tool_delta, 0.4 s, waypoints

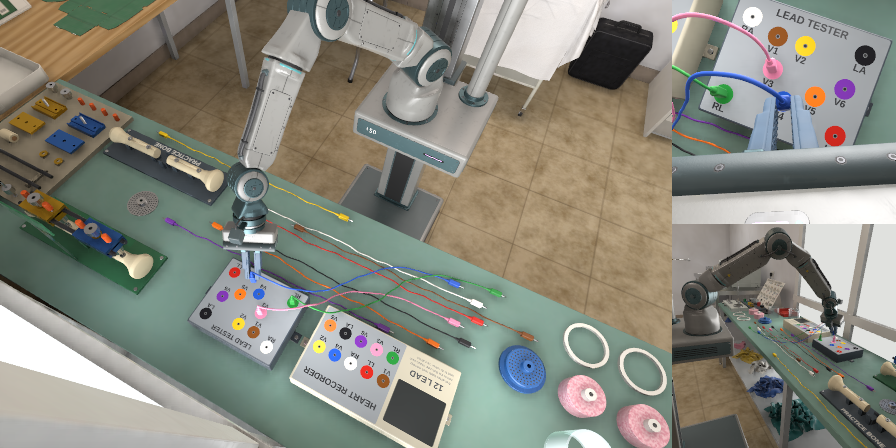R -153 819 351, -1 85 -53, -100 1 4, 12. Base. Camera 958, 4 86 51, 100 -5 0

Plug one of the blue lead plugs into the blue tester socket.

R488496537500500500488 B500500501
